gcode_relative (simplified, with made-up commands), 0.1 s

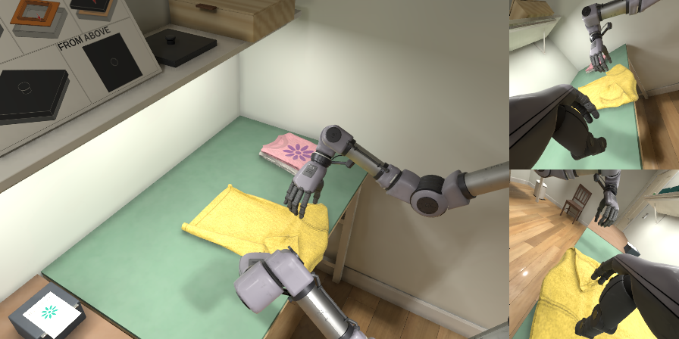R 603 -122 84, 1 11 -99, 14 98 11, 75, tips 15 2 125, 25 92 126, 5 92 125, -15 90 122, -37 91 108. L 554 225 128, 9 -15 -98, -50 85 -17, 34, tips 15 -22 124, 23 -71 125, 5 -72 125, -13 -72 122, -33 -72 110. Base. Camera 262 749 938, 41 -67 -61, -85 -53 1

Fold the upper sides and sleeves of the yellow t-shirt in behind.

T1 G91 G1 X-0.5 Y-9.4 Z-1.1 A-0.6 B0.4 C-0.3 S66.8
T1 M100 (thumb) 0.8 1.8 0.0
T1 M100 (index) -0.2 -1.7 0.0
T1 M100 (middle) 0.0 -2.2 0.0
T1 M100 (ring) 0.1 -1.3 0.0
T1 M100 (little) 0.4 -2.0 -0.3
